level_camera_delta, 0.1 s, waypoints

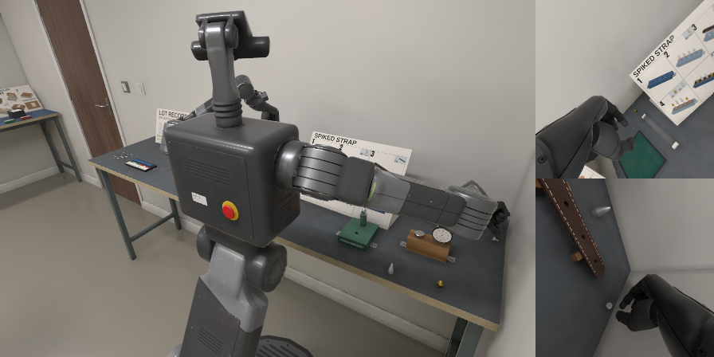R 715 658 808, 50 80 -33, 55 0 84, 0, tips 15 37 125, 16 56 125, 6 44 75, -10 40 66, -21 39 59. L -13 397 1212, 0 100 0, -78 0 -63, 12, tips 15 -28 124, 15 -66 125, 6 -44 74, -10 -40 66, -21 -39 59. Base. Camera 699, -3 45 89, 100 7 0

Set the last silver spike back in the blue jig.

R509509500500500500501t500500500i500500500m500500500r500500501l500500500 L500500501500501500499t500500500i500500500m500500500r500499499l500500499 B500500500
